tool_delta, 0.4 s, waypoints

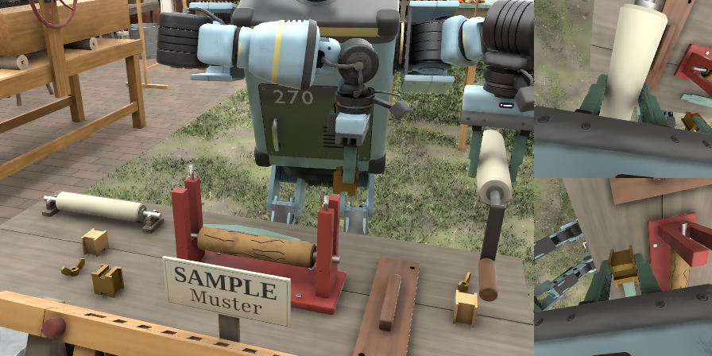R 152 391 933, -1 100 0, -28 0 -96, 33. L 332 311 742, -2 100 1, -95 -2 32, 44. Base. Camera 581, -1 39 92, 100 1 0

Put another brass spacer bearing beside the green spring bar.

R501488606500500505490 L500500497500500500490
